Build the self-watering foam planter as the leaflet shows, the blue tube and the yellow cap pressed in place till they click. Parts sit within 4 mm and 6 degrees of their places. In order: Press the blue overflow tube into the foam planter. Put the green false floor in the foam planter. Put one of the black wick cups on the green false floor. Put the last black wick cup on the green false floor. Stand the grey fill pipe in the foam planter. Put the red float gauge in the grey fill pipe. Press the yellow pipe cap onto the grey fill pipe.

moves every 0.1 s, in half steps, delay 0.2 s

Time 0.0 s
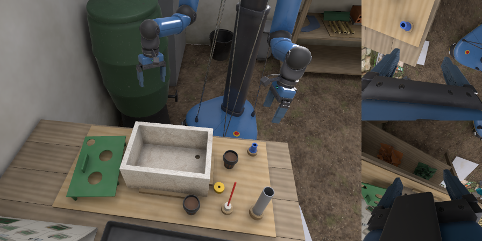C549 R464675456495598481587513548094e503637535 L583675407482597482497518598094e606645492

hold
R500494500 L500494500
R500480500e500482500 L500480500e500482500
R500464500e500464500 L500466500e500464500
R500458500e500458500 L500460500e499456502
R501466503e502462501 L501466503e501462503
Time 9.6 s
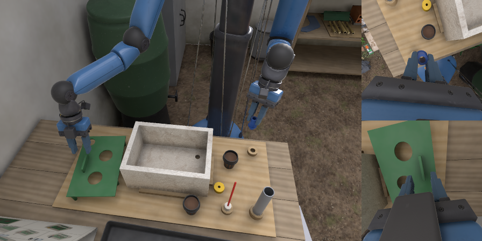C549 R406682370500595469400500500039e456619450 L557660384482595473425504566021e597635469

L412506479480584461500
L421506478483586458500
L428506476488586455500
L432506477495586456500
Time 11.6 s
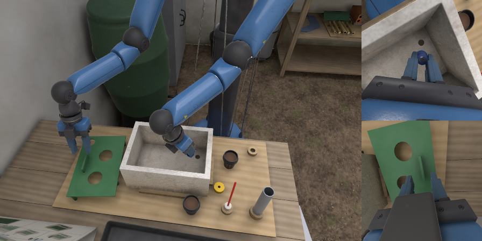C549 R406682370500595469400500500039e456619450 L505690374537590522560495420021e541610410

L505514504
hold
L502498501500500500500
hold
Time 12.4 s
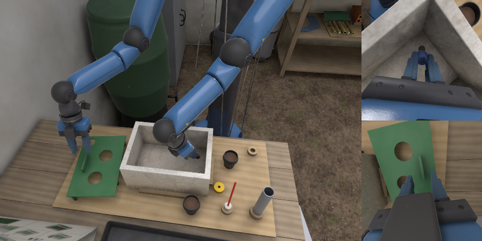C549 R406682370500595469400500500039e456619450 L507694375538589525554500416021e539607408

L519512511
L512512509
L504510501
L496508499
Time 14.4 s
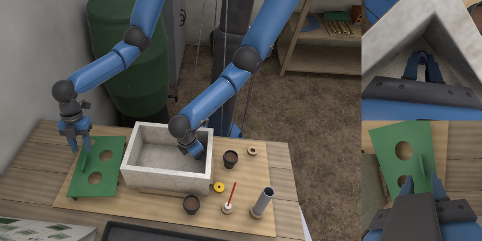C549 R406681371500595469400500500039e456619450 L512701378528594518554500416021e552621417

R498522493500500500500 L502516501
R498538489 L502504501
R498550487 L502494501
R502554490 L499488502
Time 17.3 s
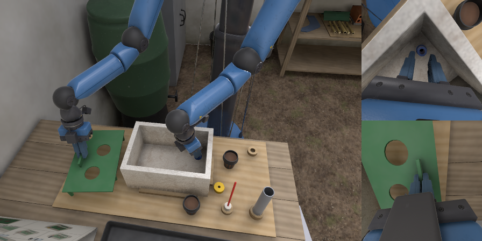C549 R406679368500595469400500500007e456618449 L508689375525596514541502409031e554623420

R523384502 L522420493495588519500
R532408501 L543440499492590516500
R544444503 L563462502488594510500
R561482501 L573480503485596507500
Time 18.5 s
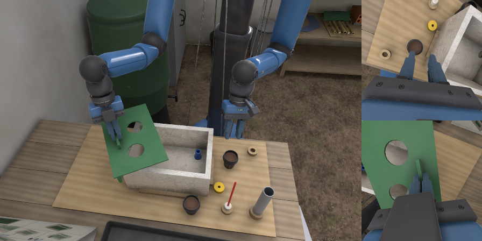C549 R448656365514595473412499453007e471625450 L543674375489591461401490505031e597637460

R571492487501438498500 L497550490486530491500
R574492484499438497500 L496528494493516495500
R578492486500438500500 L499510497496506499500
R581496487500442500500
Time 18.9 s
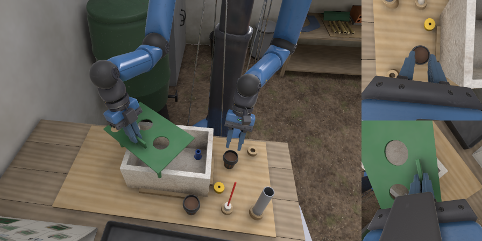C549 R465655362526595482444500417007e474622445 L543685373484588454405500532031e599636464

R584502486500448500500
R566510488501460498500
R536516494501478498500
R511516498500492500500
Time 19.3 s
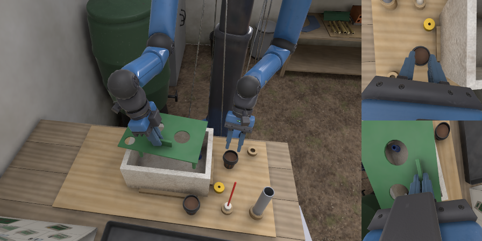C549 R482655359530595494481500402007e479619439 L543685373484587454405500532031e600636464

R502508501500498500500
hold
hold
hold
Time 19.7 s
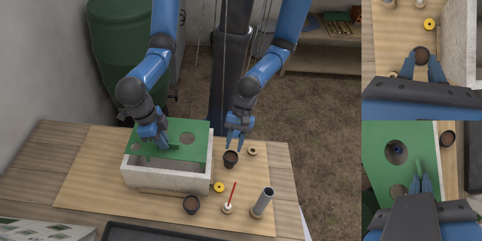C549 R483658359531595495485500401007e480619438 L543685373484587454405500532031e600636464

hold
R499502497502498501500 L500500500500500500540
R497510497 L500500500500500500540
R497528497 L500500500500500500540
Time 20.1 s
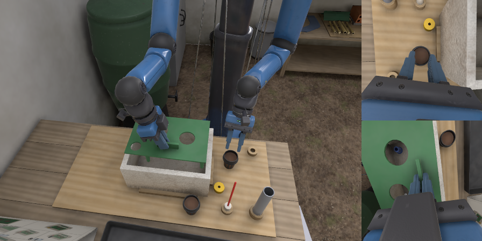C549 R483658358531595495485500401007e480619438 L543685373484587454405500532031e600636464

R497544501 L499500502500500500540
R499550502 L499500502500500500533
R502548501
R502540501
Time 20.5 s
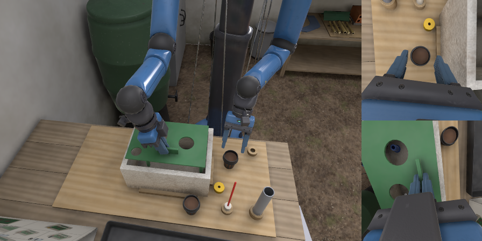C549 R483667358531595496486500401007e480619439 L543685373484587454405500532071e600636464

R499536502 L501500498
R499544502 L499512496
R499554502 L498526495
R500558500 L498538493
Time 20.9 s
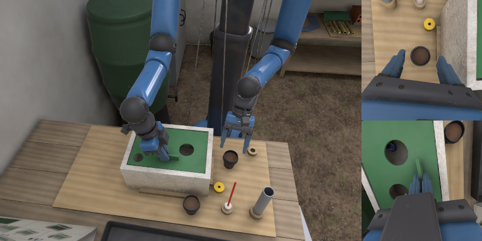C549 R483677358531595496486500401007e480619439 L543686372484587454405500532078e599636464

R500558500 L498542489
R500546500 L497534490
R500528500 L499522496
R500512500 L500510500
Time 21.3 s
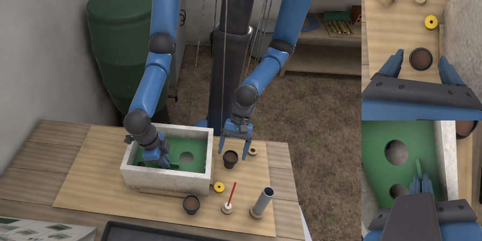C549 R483690358531595496486500401007e480618438 L542695370484587454405500532078e598636462

R501502503
hold
hold
R500500500500498500521 L500500500500500500473
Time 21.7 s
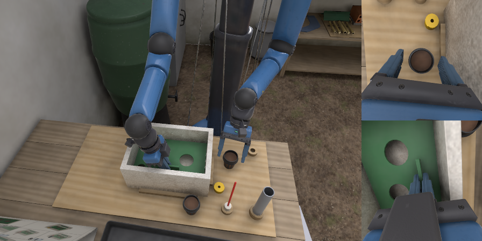C549 R483691358531595496485500401007e480618437 L542696370484587454405500532078e598636462

hold
hold
hold
hold
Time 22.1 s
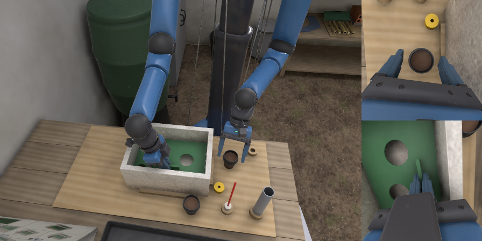C549 R483691358531595496486500401010e480618437 L542696370484587454405500532074e598636462

hold
R499498502 L500496500
R497486501 L500486500
R495472502 L499472502
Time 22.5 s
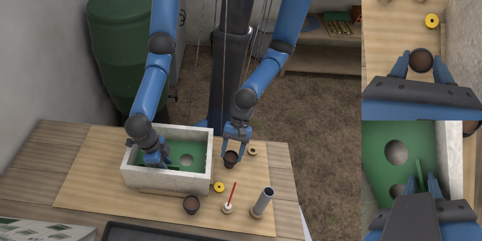C549 R483691358531595496486500401028e480618437 L542696370484587454405500532052e598636462

R485454505 L497444501500502500500
R473442511 L496416501500506500500
R448444520 L487402500500506500500
R427454531 L479402499500506500500
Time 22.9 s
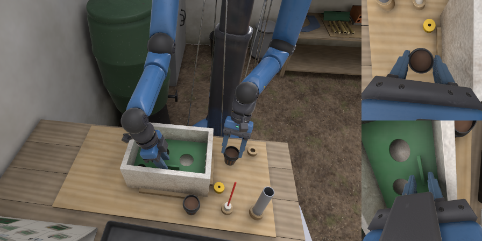C549 R480684359531595496486500401028e479619439 L542687370484587454406500533052e598636462

R414460537 L467406497500508500500
R410464538 L455412496500510500500
R407470539 L436426496500510500500
R407476539500502500500 L419444494500508500500
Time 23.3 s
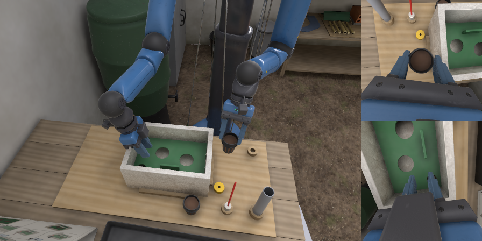C549 R464673365531595495486500401028e474621443 L536665370481587455408500539052e595637458

R407486539 L407468492500508500500
R412500538 L403490492502510501500
R434528529 L405514493502510501500
R459554519 L413536494500508500500
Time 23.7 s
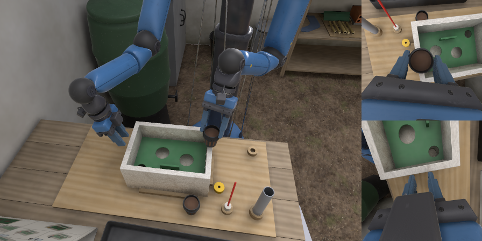C549 R441670375531595495485500401028e463620446 L515655368478587457411500546052e581636443

R487576508 L436560494499506502500
R502586501 L461574496499506502500
R509570499 L483564500
R506542500 L496542499
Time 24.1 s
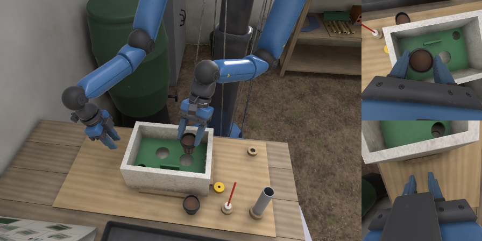C549 R436685377531595496485500401028e461619446 L500667366475588458414500551052e575635439

R502518501 L502520501
R500504500
hold
hold
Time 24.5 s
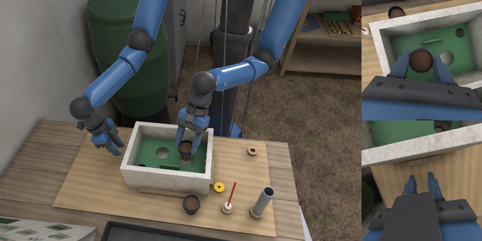C549 R437691377531595495485500401028e461618445 L500673366475587458414500551052e576635440

hold
hold
L503500499
hold
hold
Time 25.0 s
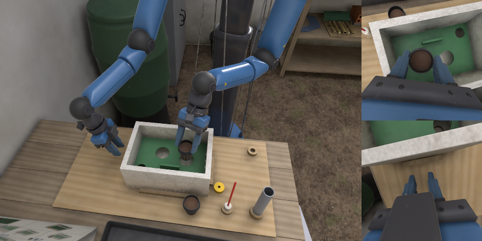C549 R437691377531595495485500401028e461618445 L500673366475587458414500551052e576635440

hold
L501510498
L503524499
L503536499
L500544500
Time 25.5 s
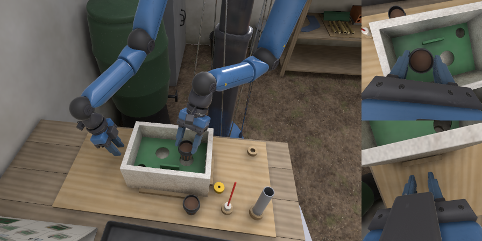C549 R437691377531595495485500401028e461618445 L500675366475587458414500551052e576635440

L500548500
L500546500
L502534501
L501520503
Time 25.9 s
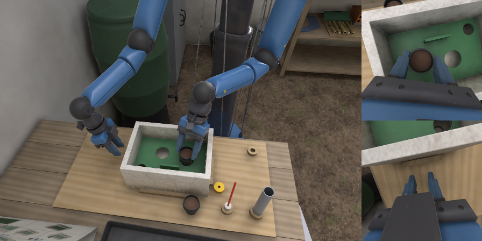C549 R437691377531595495485500401028e461618445 L500685366475587458414500551052e577636441

L499516502
L500514500
hold
hold
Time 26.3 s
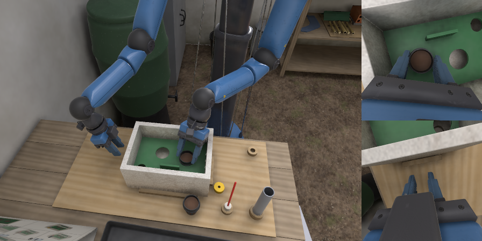C549 R437691377531595495485500401028e461618445 L500690366475587458414500551052e577636441

hold
L500500500500500500526
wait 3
R501500498
hold
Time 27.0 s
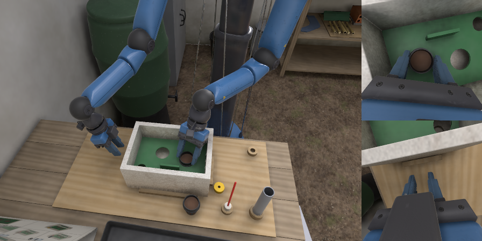C549 R437691377531595495485500401028e461618445 L500691366475587458414500551066e577636441

hold
hold
L501492503
L502480505
L501464509501496503500
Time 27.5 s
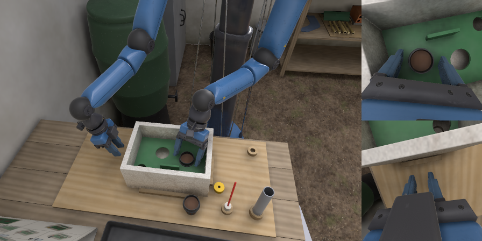C549 R437691376531595495485500401028e461618445 L500691366475587458414500551078e577636441

L498448510502486507500
L484442509502466518500
L461448507504444531500
L444456503507430541500
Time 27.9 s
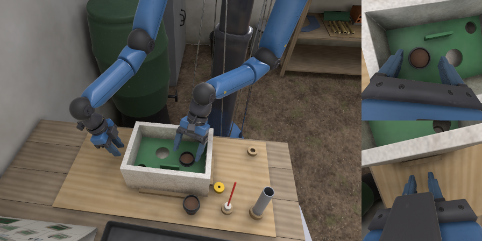C549 R437691376531595495485500401028e461618445 L500682367475586457410495544078e577636442

L439466499508424548500
L449470488511422551500
L468470471515424552500
L487470459519424554500
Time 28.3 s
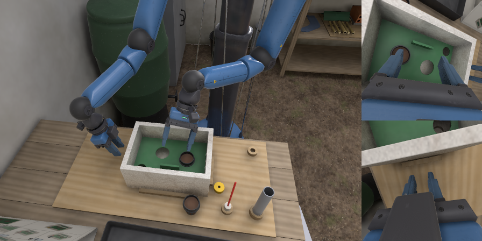C549 R437691377531595495485500401028e461618445 L489673368474581448405469499078e572635440

R502498501 L504474455521424552500
L517480453524424551500
L521484454527424550500
L525488456530424547500
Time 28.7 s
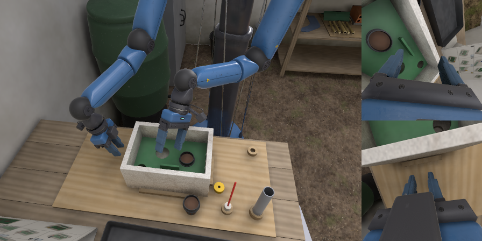C549 R437691377531595495485500401028e461618445 L486667358475578442448439440078e567633435

L528490459533424544500
L529488460536424541500
L529490460538422537500
L532492458538420531500
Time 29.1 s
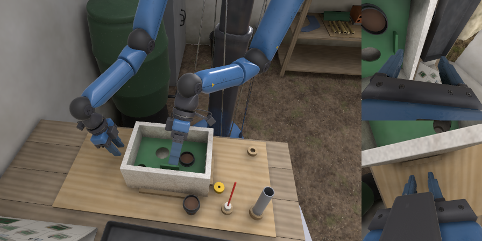C549 R437691377531595495485500401028e461618445 L492664349479582447513449415078e564630429

L537492458539420527500
L539492452539418522500
L543494445538416518500
L543502439532432512500
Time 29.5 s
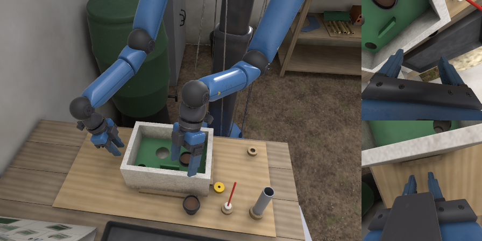C549 R437691377531595495485500401028e461618445 L500662340486592463571483432078e560625417

L542514437519458507500
L529530449508480503500
L508548473
L488564498500500500500
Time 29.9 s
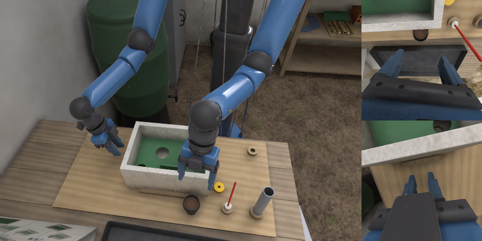C549 R437691376531595495485500401028e461618445 L509664326492597477594500467078e558617405

L473580516
L470574519
L479550511
L489526507
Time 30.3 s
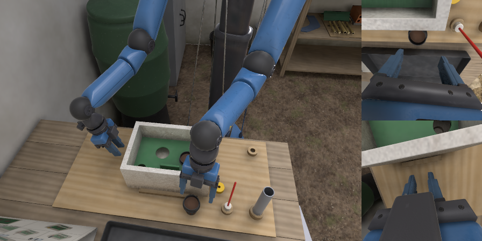C549 R437691377531595495485500401028e461618445 L506680326493597478595500468078e556616404

L497510503
hold
hold
hold
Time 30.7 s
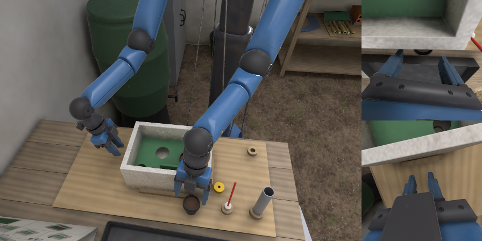C549 R437691377531595495485500401028e461618445 L503685327493597477595500468078e555615404

hold
hold
L499500502
hold
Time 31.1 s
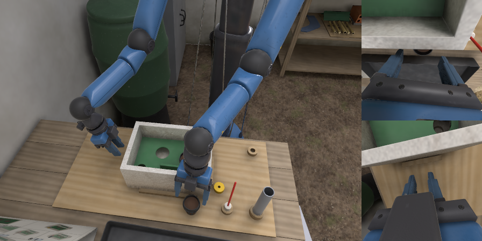C549 R437691377531595495485500401028e461618445 L503685327492597477595500468078e555615404

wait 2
L501512498
L501528498
L501540496
L501544496
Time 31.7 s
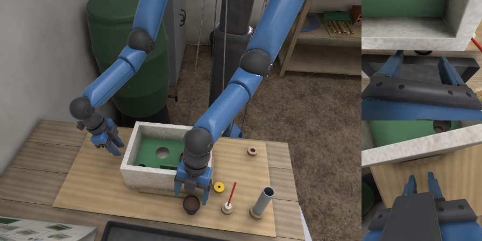C549 R437691377531595495485500401028e461618445 L503687327492597477595500468078e554615403

L501536496
L499522497
hold
L499500502
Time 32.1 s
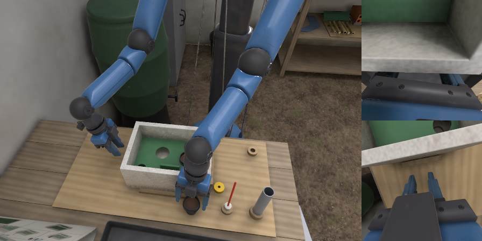C549 R437691377531595495485500401028e461618445 L504696326492597477595500468078e552611400

hold
hold
L500500500500500500472
hold
